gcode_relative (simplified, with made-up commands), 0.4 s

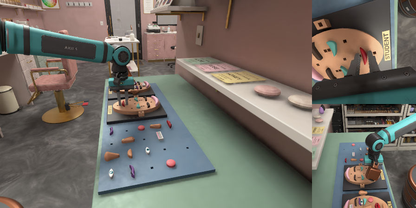R 704 395 58, 0 -1 -100, -99 -14 0, 21. Camera 802 -376 418, 7 90 -43, 100 -8 -1

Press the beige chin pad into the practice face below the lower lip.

G91 G1 X-0.8 Y-0.1 Z1.0 A0.0 B0.0 C0.0 S16.3
